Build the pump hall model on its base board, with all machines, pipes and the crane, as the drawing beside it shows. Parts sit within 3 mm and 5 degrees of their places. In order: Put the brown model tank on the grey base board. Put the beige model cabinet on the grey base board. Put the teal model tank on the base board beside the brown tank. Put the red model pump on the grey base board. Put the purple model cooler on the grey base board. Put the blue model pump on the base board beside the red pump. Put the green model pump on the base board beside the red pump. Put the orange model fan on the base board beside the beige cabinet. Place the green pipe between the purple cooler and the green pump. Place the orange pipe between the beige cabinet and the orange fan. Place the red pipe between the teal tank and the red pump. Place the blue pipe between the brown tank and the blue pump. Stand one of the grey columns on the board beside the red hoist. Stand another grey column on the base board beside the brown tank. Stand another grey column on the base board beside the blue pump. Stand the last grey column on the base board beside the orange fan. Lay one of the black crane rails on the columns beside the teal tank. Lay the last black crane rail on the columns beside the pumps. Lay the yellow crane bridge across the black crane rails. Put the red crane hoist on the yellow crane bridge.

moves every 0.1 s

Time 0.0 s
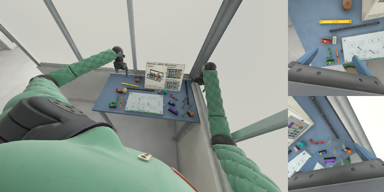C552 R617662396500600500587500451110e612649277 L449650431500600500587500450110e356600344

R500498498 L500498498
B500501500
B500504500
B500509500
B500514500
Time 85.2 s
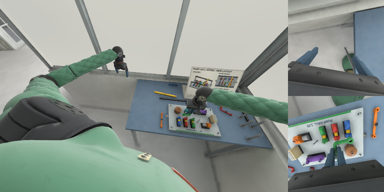C552 R589661336500600500401500511009e679570255 L448650432500600500587500450110e356600345

R560501494e515492464
R543508495e508497478
R526514496
R510515497500500499500
R503512499
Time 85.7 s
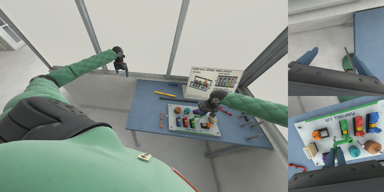C552 R609666335500600500401500512009e684569242 L448650432500600500587500450110e355600345

R500506500
R500504499
hold
hold
hold
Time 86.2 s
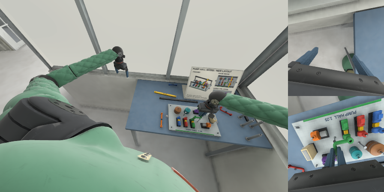C552 R609669335500600500401500512009e684571243 L448650432500600500587500450110e356600345

hold
R500500499
R500501499
R500502498
R500503498
R501504498
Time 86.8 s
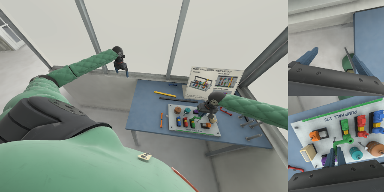C552 R609670335500600500401500512009e684571243 L448650432500600500587500450110e356600345

R501504499
R500504499
R500505499500500499500
R500503499
hold
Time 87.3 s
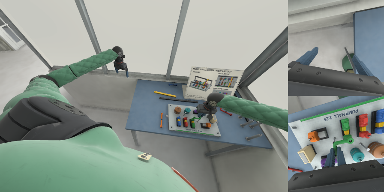C552 R609673335501600500401501513009e683573243 L448650432500600500587500450110e356600345

hold
R500500498500500500515
R500500498500500500512
hold
hold
R500497499
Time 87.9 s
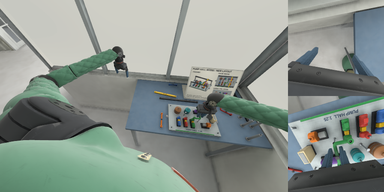C552 R609673335501600500401501513021e683573243 L448650432500600500587500450110e356600345

R500489499
R496481499
R479476497
R460476496500500500504e492496525
R446485495500501500500e487502535
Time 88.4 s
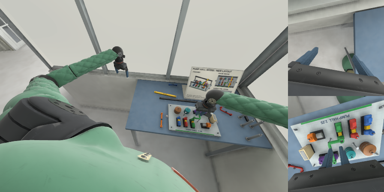C552 R600664334501600500401501513021e682570247 L448650432500600500587500450110e355600345

R440495495500501501503e482508541
R437502495
R438503494
R437503494
R437503494500501501500
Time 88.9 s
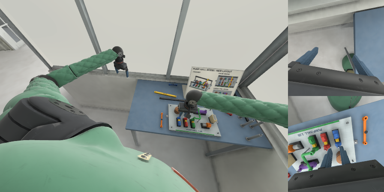C552 R569664332500600500401500514024e672576267 L448650432500600500587500450110e356600345

R436506494
R440509494
R447516495
R455523496
R473524497e478520518
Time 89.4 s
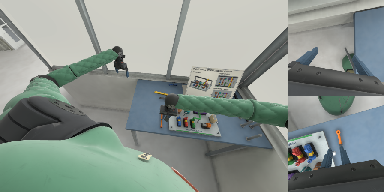C552 R540672329500600499401500514024e655588287 L449650431500600500587500450110e356600345

R489522497e487515508
R498516498e494510502
R500511498
R500506499501500500500
R500504499
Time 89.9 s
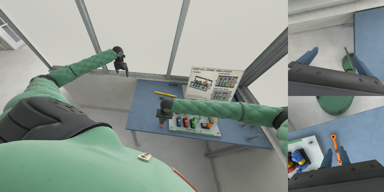C552 R536680329500600500401500514024e651593289 L449650431500600500587500450110e356600345

hold
hold
hold
R502509499
R502518499
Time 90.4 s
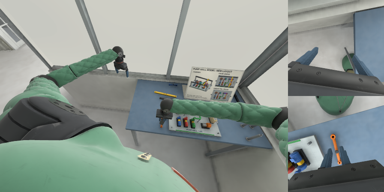C552 R537682329500600500401500514024e651594288 L449650431500600500587500450110e356600345

R501519499
R500513499
R501508499
R501504499500501500476
R500501498
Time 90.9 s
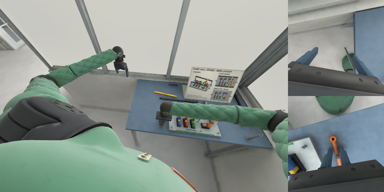C552 R537689329500600500401500515024e650598287 L449650431500600500587500450110e356600345

hold
hold
hold
hold
R500498499
R500492499
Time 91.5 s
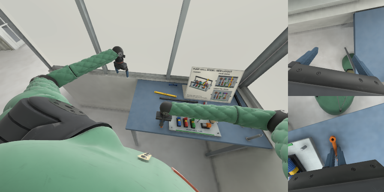C552 R537689329500600500401500515009e650598287 L449650431500600500587500450110e356600345

R501484499
R504468499
R511454499
R528450499
R545457498500499500500
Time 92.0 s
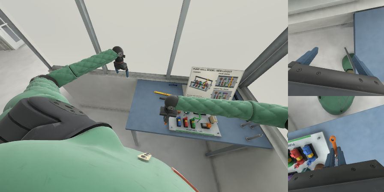C552 R545670329500600500401500515009e657588285 L449650431500600500587500450110e357600344

R559470497
R565484497
R568492498
R569494498e529480454
R570494498500499499500e527480453
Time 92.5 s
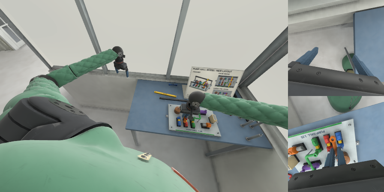C552 R578663329500600500401500514009e675575261 L448650432500600500587500450110e356600345

R569495498e523481455
R568495498500499500500
R569495498
R568497497
R564501497
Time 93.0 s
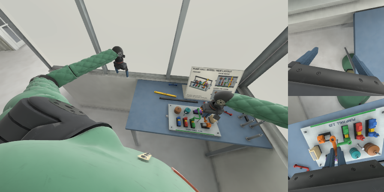C552 R613662329499600500401499513009e686567236 L448650432500600500587500450110e356600345

R549507498
R530512499
R514513499
R504511499e498503507
R500507499
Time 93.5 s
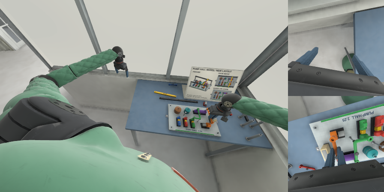C552 R624668329500600500401500513009e688568229 L448650432500600500587500450110e355600345

R500504499
hold
hold
hold
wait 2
R500500500
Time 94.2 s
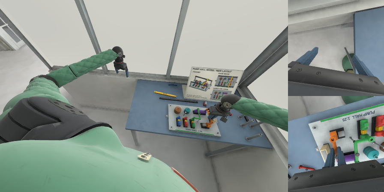C552 R624669329500600500401500513009e688568229 L448650432500600500587500450110e355600345

R499502500
R499503500
R500504499
R501504498
R501504498
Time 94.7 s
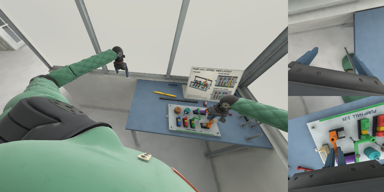C552 R624671329500600500401500513009e687569230 L448650432500600500587500450110e355600345

R501504499
R500504499
hold
R500500499
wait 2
R500500499500500500515
R500500499500500500512
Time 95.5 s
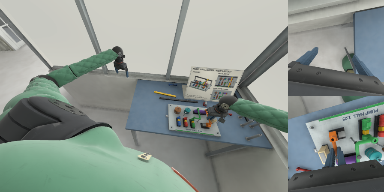C552 R624673330500600500401500513009e687570231 L448650432500600500587500450110e356600345

hold
hold
hold
hold
R500493498
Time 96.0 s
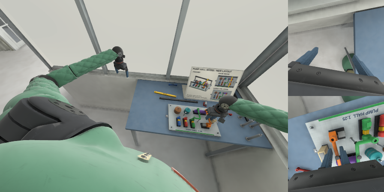C552 R624673330500600500401500513021e687570231 L448650432500600500587500450110e355600345

R501484498
R508476502500507500500
R520474509500518500500
R530479515500530500500
R534490517500538500500e499499505
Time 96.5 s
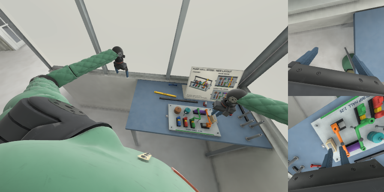C552 R633663334500600500409500542021e688566228 L448650432500600500587500450110e356600345

R535500516500543500505e498504507
R533505516500545500500e498507507
R531508515500545500503e497510509
R529508514500544500500e497508510
R530508514500545499500
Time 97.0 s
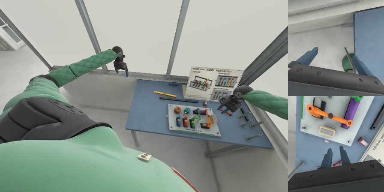C552 R649666343499600499467500595024e687568229 L448650432500600500587500450110e355600345

R530508514500545499500
R531509515500544499500
R534509516501544500500e495510516
R535512516501543500500e494511519
R535513517500538499500e493511520
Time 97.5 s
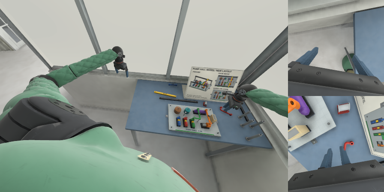C552 R665672352499600500543501590024e686573233 L448650432500600500587500450110e355600345

R531515515500529499500
R524515511
R514514505501504500500
R507511501
R501508499
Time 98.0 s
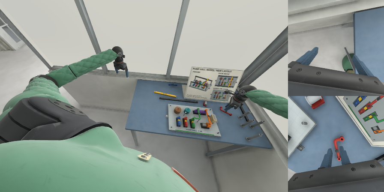C552 R674680356499600500560500580024e684577238 L448650432500600500587500450110e355600345

R500505499
R500503499
hold
hold
hold
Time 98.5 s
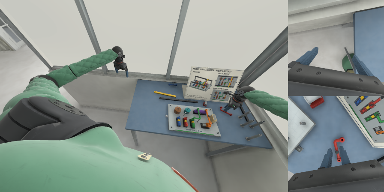C552 R674681356500600500560500580024e683578238 L448650432500600500587500450110e355600345

R500508498
R500517497
R500518497
R500512499
R500507499e496504511
